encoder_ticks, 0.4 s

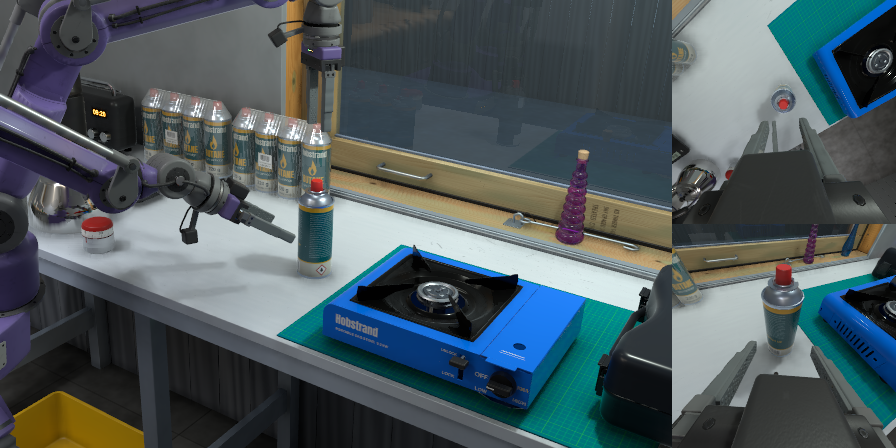R joints -66 36 122 -15 30 11, 281 521 914, 39 74 -54, 87 -49 -3, 80. L joints 53 22 71 7 85 7, 316 598 1105, 0 0 -100, 87 -49 0, 44. Torso joints 263. Camera 1064 -556 1503, -48 78 -40, 84 53 4
1299,2462,3440,1876,2385,2168,80,2654,2293,2856,2132,3012,2127,44,263

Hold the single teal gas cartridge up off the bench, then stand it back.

1305,2497,3462,1920,2349,2090,80,2656,2304,2853,2129,3013,2167,44,263
